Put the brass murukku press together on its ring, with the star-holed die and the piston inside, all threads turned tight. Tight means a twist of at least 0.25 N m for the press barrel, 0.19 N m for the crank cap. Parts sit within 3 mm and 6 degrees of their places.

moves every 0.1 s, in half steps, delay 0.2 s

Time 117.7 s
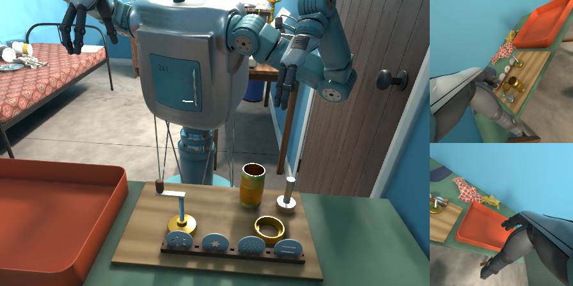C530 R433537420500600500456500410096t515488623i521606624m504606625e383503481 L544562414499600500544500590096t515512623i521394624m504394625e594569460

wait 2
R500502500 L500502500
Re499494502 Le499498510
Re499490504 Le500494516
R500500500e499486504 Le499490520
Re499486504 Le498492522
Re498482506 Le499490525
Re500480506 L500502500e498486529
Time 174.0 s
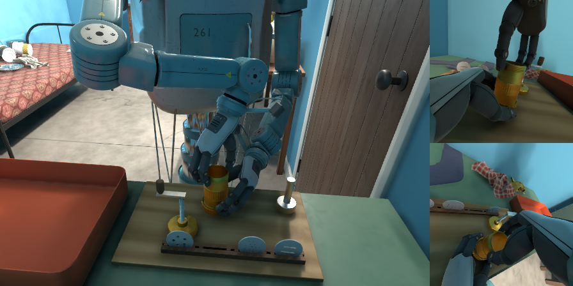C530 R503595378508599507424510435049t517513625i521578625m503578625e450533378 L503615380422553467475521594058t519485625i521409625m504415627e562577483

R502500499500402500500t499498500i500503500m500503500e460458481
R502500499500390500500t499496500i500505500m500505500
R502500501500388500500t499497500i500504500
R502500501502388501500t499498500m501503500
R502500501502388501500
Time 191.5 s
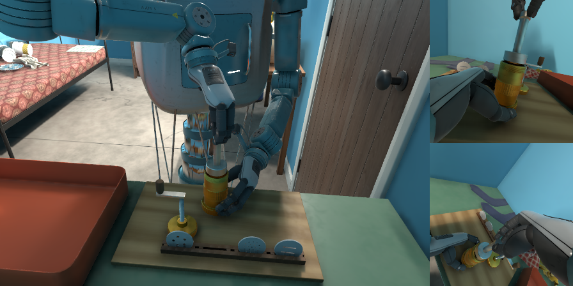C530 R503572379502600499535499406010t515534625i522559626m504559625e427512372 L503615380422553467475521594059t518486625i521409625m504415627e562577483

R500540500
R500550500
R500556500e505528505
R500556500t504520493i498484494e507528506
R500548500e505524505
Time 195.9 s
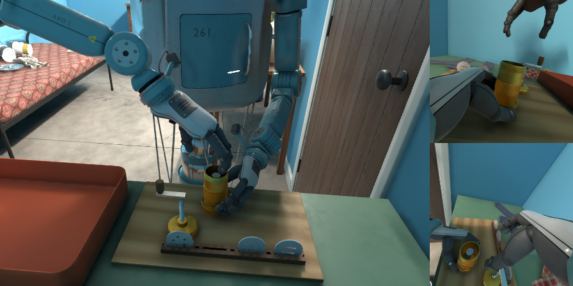C530 R497575365522595523578498437076t515501625i521592626m504592625e401503380 L503615380422553467475521594059t518486625i521409625m504415627e562578483

R494498476508482492500
R494498478508480494500
R491502479510476492500
R487508465517466492500
R482512452524454490500
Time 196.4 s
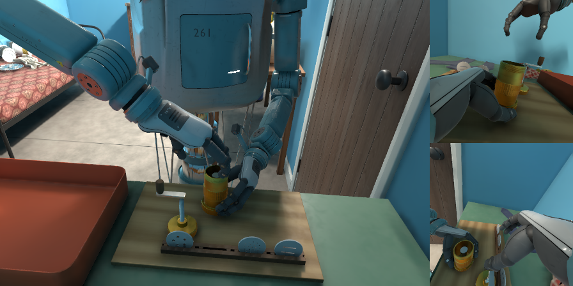C530 R495574359523591534587496451076t515501625i521592626m504593625e402503380 L503615380422553467475521594059t518486625i521409625m504415627e562578483

R480524453526452488500
R478538459524458490500
R476552473516472494500
R477562487509484498500
R476570498e533550509
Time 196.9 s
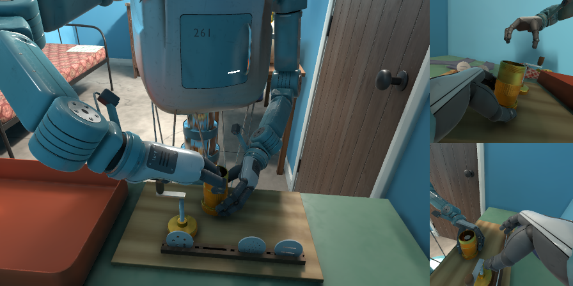C530 R490580349514580558599494484076t515501625i521592626m504593625e416519376 L503615380422553467474521594059t518486625i521409625m504415627e561578483

R477570500e523550513
R481568503
R486564506
R491556512
R495546517
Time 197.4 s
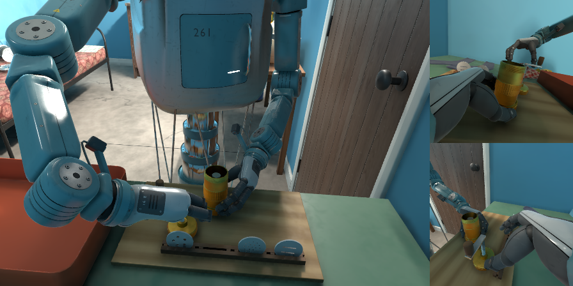C530 R484597349512579560599494488076t515501625i521592626m504593625e426532378 L503615380422553467475521594059t518486625i521409625m504415627e562578483

R501536521
R503530519
R502520515
hold
R500502500
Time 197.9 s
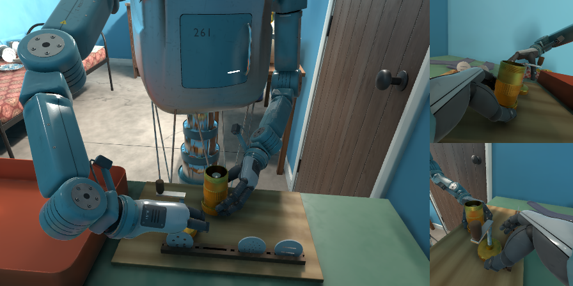C530 R484607354512579560599494488076t515501625i521592626m504593625e428538380 L503615380422553467475521594059t518486625i521409625m504415627e562578483

hold
hold
R503514513
R504528524
R505534528501500498500
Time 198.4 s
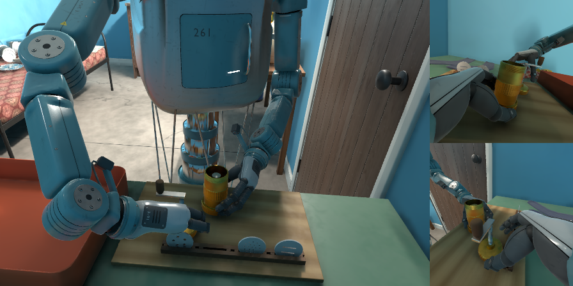C530 R484608354512579560599494488076t515501625i521592626m504593625e427538380 L503615380422553467475521594059t518486625i521409625m504415627e562578483

R504530522
R505520514
R501508504
hold
hold
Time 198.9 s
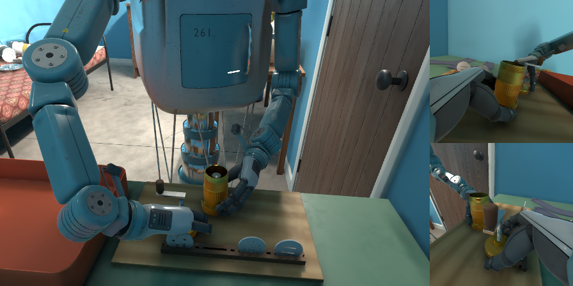C530 R485615360512579560599493488076t515501625i521592626m504593625e427542383 L503615380422553467475521594059t518486625i521409625m504415627e562578483

hold
Rt500504500i500495500m500494500 Lt497501499i500507500m500503498
Rt500510500i500490500m500489500
Rt500510500i500489500m500488500 Li500506500m500502498
Rt500510500i500490500m500490500 Lt498500500i500506500m500501499
Rt500498500i500495500m500501500 Lt498500500i500506500
Rt500504500i500498500m500499500 Lt498495500i500503500m500502499
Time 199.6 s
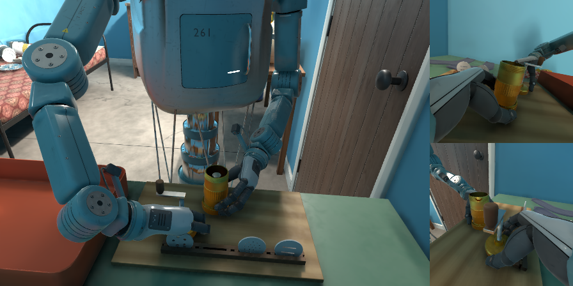C530 R485615360512579560599493488060t515509625i521584626m504584625e427542383 L503615380421553467475521594058t517488624i521415625m504415626e562578483

Rt501517498i499491499m500495499 Lt499482498i500510500m500506499
Rt502531495i499483497m501489498 Lt500469494i499518498m500510498
R500486500t503533493i499480496m501488497 Lt501466492i499521497m501512498
R502462501t503534493i499478496m501485497 Li499522496m501514498
R505434504502498501500m501482496e458458486
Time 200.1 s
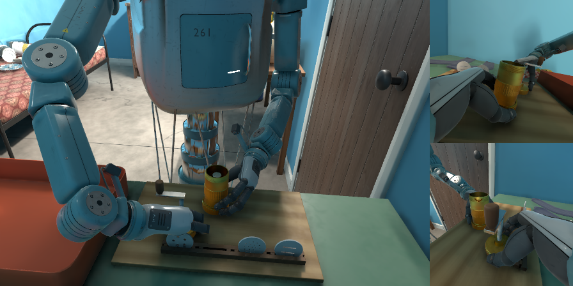C530 R485615360512579560599493488053t515512624i521577625m504583625e427542383 L503615380421553468475520595055t517486624i521418625m504415625e562578483

R507410506500496500500t502529494i499484497e453446483
R511398511500494500500t502527495i499487497m501485497e454442485 Lt500467492
R514392516500492500500t501523496i499489498m501488498e462446488
R524400525502486501500t501520497i499491498e478452490
R539414540502480501500t501518498i499493499m500489499e502462486
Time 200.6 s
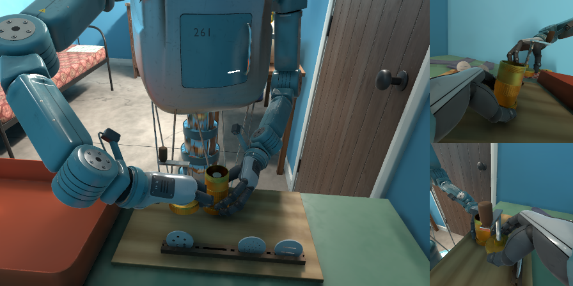C530 R487595361510579560599494492052t515512625i521576625m504583625e416532380 L503615380421553468475520595054t518486625i521418625m504416625e562577483

R552452554502474501500t501517498m501488498e527482485
R560500562501470498500i500494499e551508487
R556532559501470498500t500516498e562524492
R545534548500476500500e555524496
R527522530500486500500e536516497
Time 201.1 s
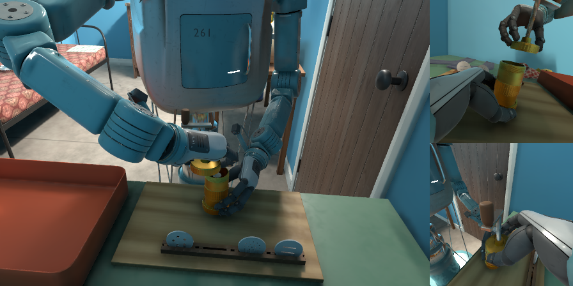C530 R498583374497579561599494513052t515512625i522576625m504583626e419525377 L503615380421553468474520595054t518486625i521418625m504416625e561578483

R511510511t501517498e515506498
hold
R500498500 L499500502
R500498500500500500500
R500500500502500501500
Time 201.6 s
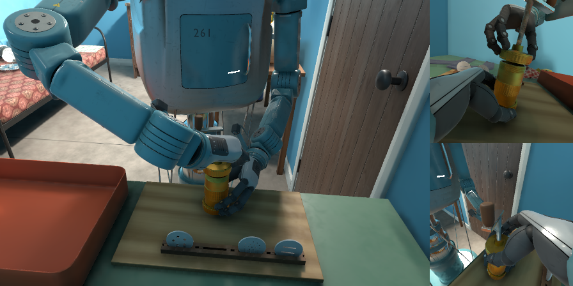C530 R503587379492579561597494521052t515512625i522576625m504583626e427529376 L503615380421553468475520595054t518486625i521418625m504416625e561578483

R501502498508500500500
R501506496513500499500 L500500500
R501510496511500499500 Lt499467491
R502510501
R502510501
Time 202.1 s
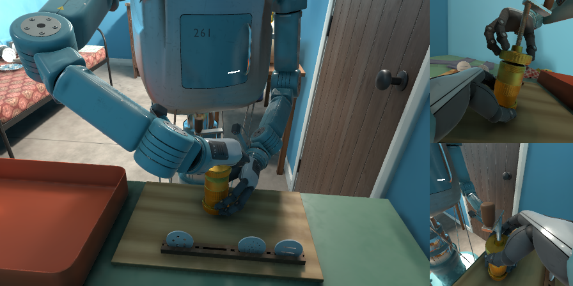C530 R503588378492575565597492521052t515512625i522576625m504583626e429530376 L503615380421553468475520595054t518486625i521418625m504416625e561578483

R500510500
R500508500
R500506500
R500504500
hold
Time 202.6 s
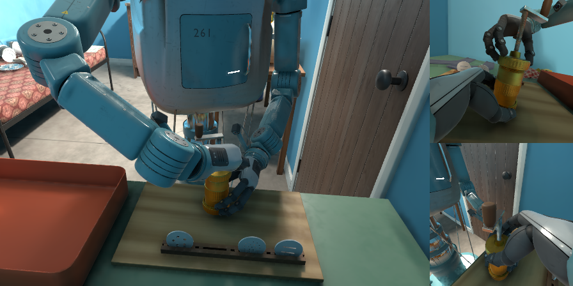C530 R503591379492574566597491521052t515512625i522576625m504583626e430532377 L503615380421553468474520595054t518486624i521418625m504416625e561578483

R499502498500508500500t501518498i499493499m500487497
R497502497500518500500
R496502499498534499500
R494502500498552501500
R491502502499576502500e388488530
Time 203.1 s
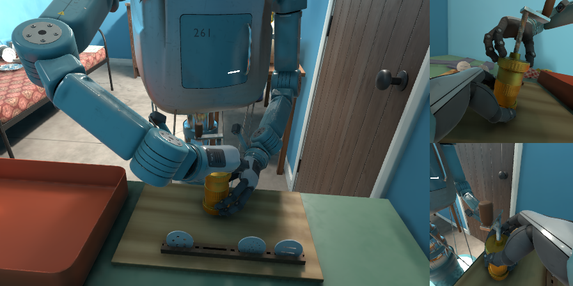C530 R503591379498574567599491513052t516512625i522575625m504583626e428533378 L503615380421553468475520595054t517486624i521418625m504415625e561578483

R489504501499592502500t500519497
R491502502500582500500t500520497m501488497
R493502502501556498500t500521497i498492499
R498502499500538500500m501487497
R500502500500532500500
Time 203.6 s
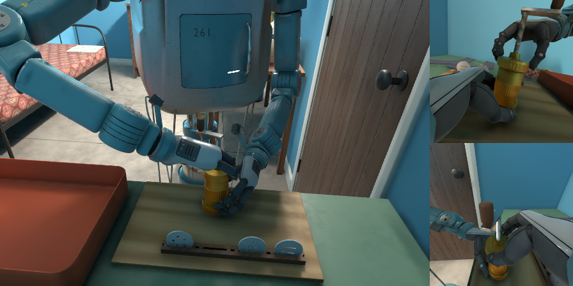C530 R503591379538575554587491451052t516511625i522575625m504582626e403529385 L503615380421553468475520595054t517486624i521418625m504415625e561578483

R499500502502532501500t499521497
R501500504502532499500e534422459
R499500502500532500500
R498500501499538502500e538452473
R497500503500558500500t501520497i500494499m501488497e526490487
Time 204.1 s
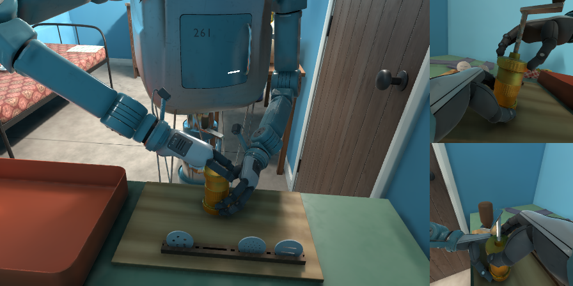C530 R503591379553574542569491428052t515511624i521575625m504582626e403517381 L504615380421553468475520595054t517486624i521418625m504415625e561578483

R498500506500578500500e515538500
R498502508499586502500e514578510
R498502508499582504500e522602518
R500502508499578502500e534618528
R504502507500582500500e549642549
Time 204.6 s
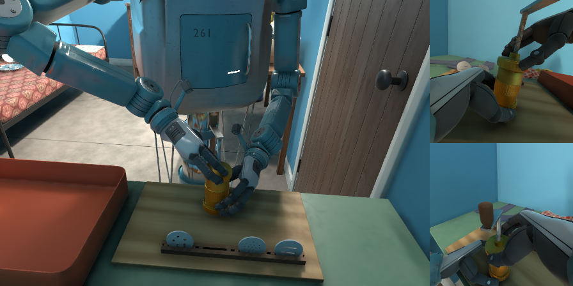C530 R503591379567574505517491402052t515511624i521574625m504582625e409519379 L503615380421553468475520595054t517486624i521418625m504415625e561578483

R507500506500594500500e575662574
R507502506500594500500e592652589
R505502505500576500500e580614586
R509500505500554500500e556598605
R508500502498544499500e544594634 Lt498467492i500522497
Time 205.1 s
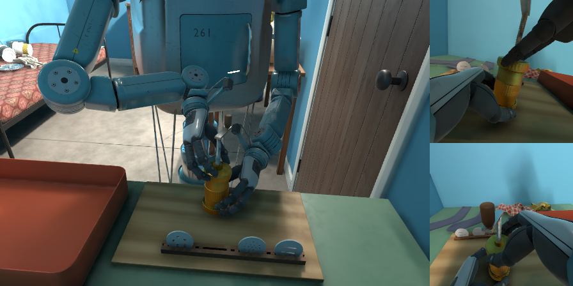C530 R503591379552575458445492417052t515511624i521575625m504582625e424554392 L503615380421553468475520595054t517486624i521418625m504415625e561578483

R504502501498544499500e550580642
R502502501498544499500e562556629
R504500499500548500500e582536618
R504502499500552500500e597518607
R504502501500540500500e574504572
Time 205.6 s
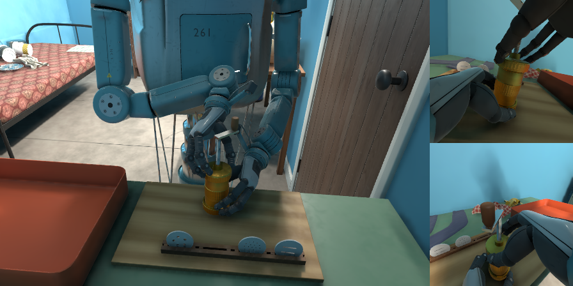C530 R503591379531575441416492446052t514512624i522575625m504583625e438575423 L503615380421553468475520595054t517486624i521418625m504415625e561578483

hold
hold
hold
hold
R501502498t501513499i499496499m501492498
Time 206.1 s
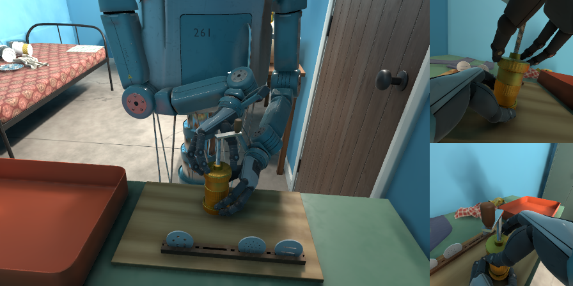C530 R503591379517575436406492466052t515512624i522575625m504583625e453577438 L503615380421553468475520595054t517486624i521418625m504415625e561578483

R499502498500498500500t500502500i500499500m500499500
R499502498500494500500t500499500i500501500m500501500
R499502498500488500500t500499500i500502500m500502500
R499504498498474499500t500499500i500503500m500502500e457506505
R495506496497454497500t500498500i500504500m500503500
R490506497494428490500t500494500i500512500m500506500
